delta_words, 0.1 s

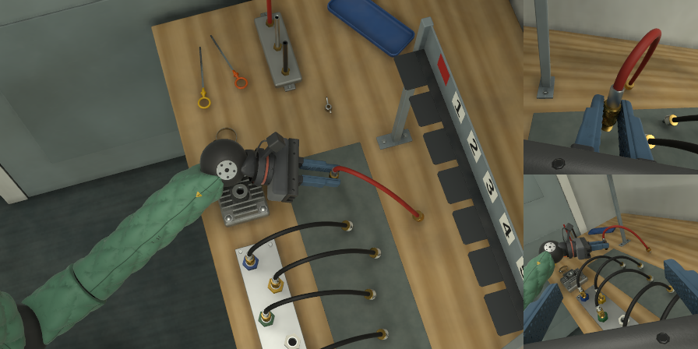R -19 1356 158, 32 22 92, 94 3 -34, 110. L 82 1529 582, 96 27 -3, -3 0 -100, 17. Camera 2430, -3 93 36, 100 3 0

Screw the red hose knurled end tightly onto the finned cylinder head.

R right 0 tipaway 0 L right 0 tipaway 0 close 17
